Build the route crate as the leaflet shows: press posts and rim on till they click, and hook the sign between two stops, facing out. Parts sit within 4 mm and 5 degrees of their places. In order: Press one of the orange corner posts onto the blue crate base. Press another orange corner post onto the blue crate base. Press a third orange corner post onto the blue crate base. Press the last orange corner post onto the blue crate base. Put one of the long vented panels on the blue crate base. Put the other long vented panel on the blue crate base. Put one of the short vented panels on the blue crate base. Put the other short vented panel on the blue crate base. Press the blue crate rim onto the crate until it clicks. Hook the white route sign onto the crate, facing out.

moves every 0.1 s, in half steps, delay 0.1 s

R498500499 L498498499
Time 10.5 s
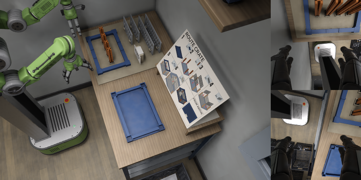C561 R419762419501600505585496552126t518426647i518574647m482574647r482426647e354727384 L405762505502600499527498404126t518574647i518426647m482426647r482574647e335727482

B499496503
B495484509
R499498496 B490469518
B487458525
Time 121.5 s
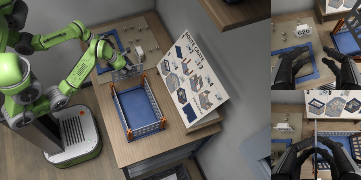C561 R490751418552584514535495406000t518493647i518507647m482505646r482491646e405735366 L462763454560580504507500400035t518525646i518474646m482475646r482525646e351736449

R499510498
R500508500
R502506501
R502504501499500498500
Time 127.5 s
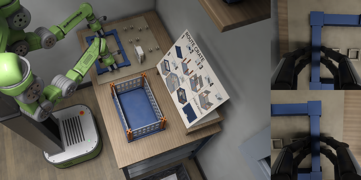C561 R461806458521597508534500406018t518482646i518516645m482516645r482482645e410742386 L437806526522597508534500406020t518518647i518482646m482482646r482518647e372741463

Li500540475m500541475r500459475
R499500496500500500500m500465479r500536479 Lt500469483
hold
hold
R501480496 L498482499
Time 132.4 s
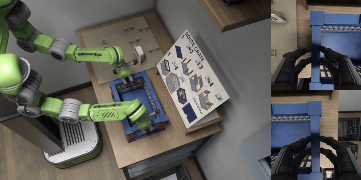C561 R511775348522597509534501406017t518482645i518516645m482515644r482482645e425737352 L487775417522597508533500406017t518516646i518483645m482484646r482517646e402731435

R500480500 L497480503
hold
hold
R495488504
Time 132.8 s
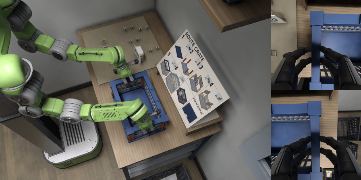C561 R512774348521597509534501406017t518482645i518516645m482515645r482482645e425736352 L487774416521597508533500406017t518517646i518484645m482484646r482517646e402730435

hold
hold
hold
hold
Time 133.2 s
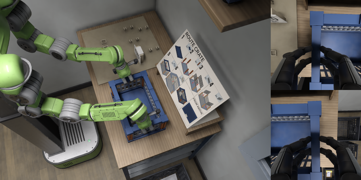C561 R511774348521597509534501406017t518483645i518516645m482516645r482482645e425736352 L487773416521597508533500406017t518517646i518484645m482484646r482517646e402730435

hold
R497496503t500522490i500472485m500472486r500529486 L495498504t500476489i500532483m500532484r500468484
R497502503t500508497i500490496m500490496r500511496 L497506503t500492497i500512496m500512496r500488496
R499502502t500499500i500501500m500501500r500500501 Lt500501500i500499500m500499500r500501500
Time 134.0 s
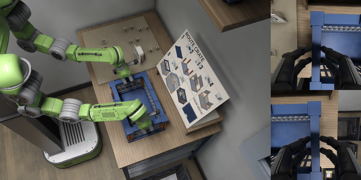C561 R512774348522597508534501406022t518479646i518518645m482518645r482479646e425737352 L487775417521597508534500406022t518520647i518481646m482482646r482520647e402730435

R495450497499498498500t500487500i500513501m500513501r500487500 L498456507499502498500t500512499i500488500m500489500r500511499
R487424472507492488500t500483500i500518501m500518501r500483501 L501444525499516496500t500516500i500484501m500484501r500516500
R478412442513488475500t500488501r500487501 L506442546499534496500t500517500i500482501m500482501r500518500
R470422423515482466500 L511462564498544494500m500487500
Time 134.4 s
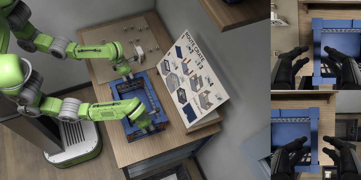C561 R511765345525596511536501407046t518467646i518530646m482529646r482468646e424733350 L488767419523597506529499404045t518531646i518471646m482471646r482530646e402728436

R472442421515480466500i500504500m500504500 L516486573496550493500t500505500
R479464439513486473500 L517500576496554493500
R489480464507492483500 L520502578496554493500
R495492485502496493500 L520506578498552492500
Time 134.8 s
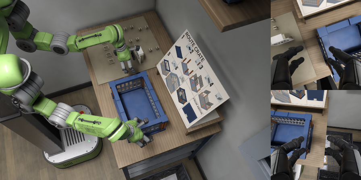C561 R506751330545586525548501412060t518461647i518538646m482538646r482462646e417734344 L491762433528596494492496400067t518542647i518459647m482459647r482542646e402729445

R497496497 L520512578497552490500
R496498501500500500500 L517520576495554491500
L515526577496554493500
L517528576497554490500
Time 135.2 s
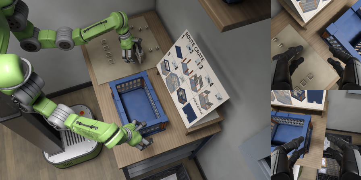C561 R506750328547584527549500413061t518461647i518538646m482538646r482462646e416734343 L496765449528594480453495412068t518542647i518458647m482458646r482542646e405731454

L519530576497554490500
L519532576497552490500
L518530574497552490500
L515528569498548492500
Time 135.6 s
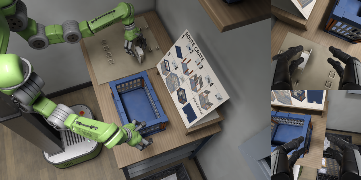C561 R506750328547584527549500413061t518461647i518538646m482538646r482462646e416734343 L500771464523592468425496434068t518542647i518458647m482458646r482542646e413729465

L512526559498540494500
L507526538498526494500
L501524518501514496500
L497514505
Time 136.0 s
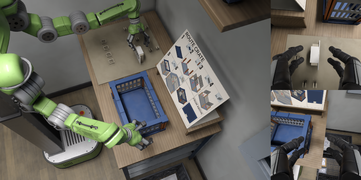C561 R506750328547584527549500413061t518461647i518538646m482538646r482462646e416734343 L503778478515590458407499464068t518542647i518458647m482458646r482542646e422724475

L498502501
hold
hold
hold
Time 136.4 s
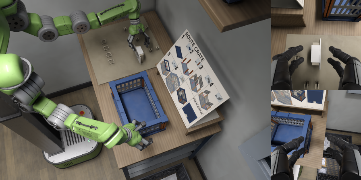C561 R506750328547584527549500413061t518461647i518538646m482538646r482462646e416734343 L503780478515590459406500466068t518542647i518458647m482458646r482542646e422724475

hold
hold
R496498501 L496498501
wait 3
Re497490503 L498514499t500494500i500506500m500506500r500494500e504490501
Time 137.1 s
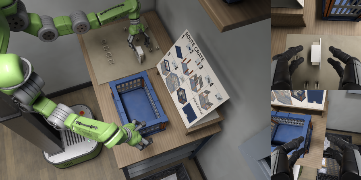C561 R506750328547584527549500413061t518461647i518538646m482538646r482462646e416734343 L503780479515590459406500466068t518542647i518458647m482458646r482542646e422724475

Re497488503 L498530499500502500500t500489500i500511500m500511500r500489500e504498501
L495540497t500488500i500512500m500512500r500488500
L496540499t500488500i500512500m500512500r500488500
L498528501t500488500i500513500m500512500r500488500
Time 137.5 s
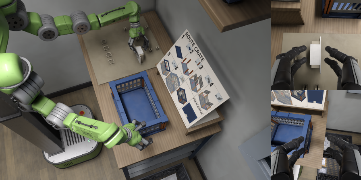C561 R506751328547584527549500413061t518461647i518538646m482538646r482462646e415732343 L503786478514590458406499467049t518532647i518467647m482467647r482533646e423725475

L498520501t500496500i500505500m500504500r500495500
L498510499t500495498i500509497m500508498r500492498
L496504499t500489496i500516494m500516495r500485495
Lt500483494i500524491m500524491r500477492
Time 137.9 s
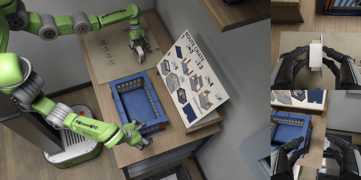C561 R506750328547584527549500413061t518461647i518538646m482538646r482462646e415732343 L503791478514590459406500467030t518523646i518477646m482477646r482523646e423726475

Lt500483494r500477491
Li500523491r500478492
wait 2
L496478501
L495454497
L492422480
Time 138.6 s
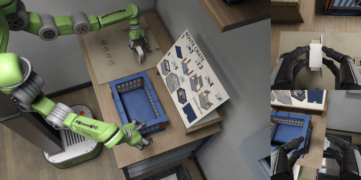C561 R506750328547584527549500413061t518461647i518538646m482538646r482462646e415732343 L503790478514590459406500467027t518521646i518478646m482478646r482522646e423726475

L485402459
L478400434
L471408413
R498498501 L466414404e476486455
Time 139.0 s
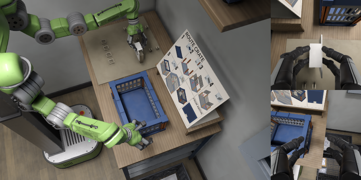C561 R506750328547584527549500413061t518461647i518538646m482538646r482462646e415732343 L501771470515590459406501466027t518521646i518478646m482478646r482522646e418723470

Re506504498 L466420402e478484456
L466434395e480486454
L464450388
L459466381
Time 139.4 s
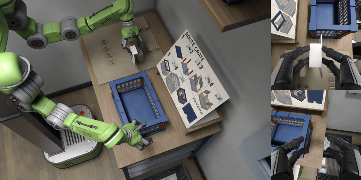C561 R506750328547584527549500413061t518461647i518538646m482538646r482462646e416733343 L494755449516590460406501466027t518521646i518478646m482478646r482522646e412721460

L458484377
L458494375
L458500377
L458500377
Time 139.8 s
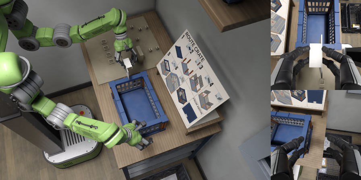C561 R506750328547584527549500413061t518461647i518538646m482538646r482462646e416732343 L485750422515590459406501466027t518521646i518478646m482478646r482522646e404722448

L458500377
L457502379e483514457
L459502381e487514458
L463514386
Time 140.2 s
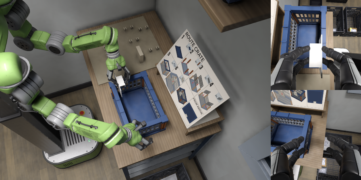C561 R506750328547584527549500413061t518461647i518538646m482538646r482462646e416733343 L477751395515590459406500466027t518521646i518478646m482478646r482522646e399724439

L471530398
L492560440
L512578484
L514566506
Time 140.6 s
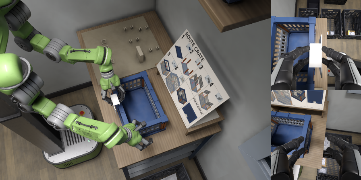C561 R506750328547584527549500413061t518461647i518538646m482538646r482462646e416733343 L472758374514590460406500466027t518521646i518478646m482478646r482522646e397728431

L509540510
L504518507
hold
L496500501499500498500
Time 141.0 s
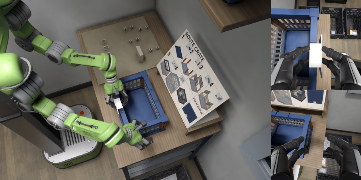C561 R506750328547584527549500413061t518461647i518538646m482538646r482462646e416733343 L475768375514590459406500467027t518521646i518478646m482478646r482522646e398732432

hold
hold
hold
L499498502
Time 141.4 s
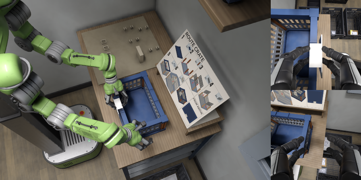C561 R506750328547584527549500413061t518461647i518538646m482538646r482462646e416733343 L474769375515590459406500467027t518521646i518478646m482478646r482522646e397733432

L499498502
hold
L497498503
hold
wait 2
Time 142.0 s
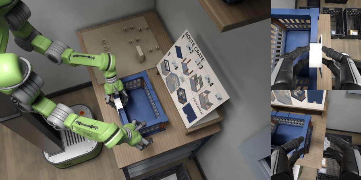C561 R506750328547584527549500413061t518461647i518538646m482538646r482462646e416733343 L475769375515590459406500467027t518521646i518478646m482478646r482522646e397733432

L504502499
L510504497
L510506499
L505508503
L499510504
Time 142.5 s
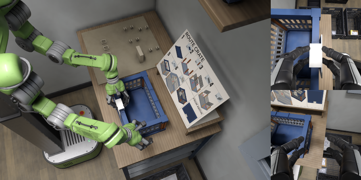C561 R506750328547584527549500413061t518461647i518538646m482538646r482462646e416733343 L477770375515590459406500467027t518521646i518478646m482478646r482522646e399732431

L497514503
L496516501
L498518499
L498516501
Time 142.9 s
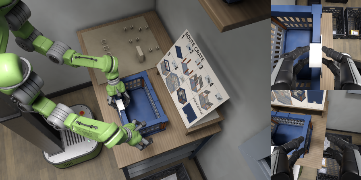C561 R506750328547584527549500413061t518461647i518538646m482538646r482462646e416733343 L477773375515590459406500467027t518521646i518478646m482478646r482522646e399734432

L496510501
hold
L496500501
hold
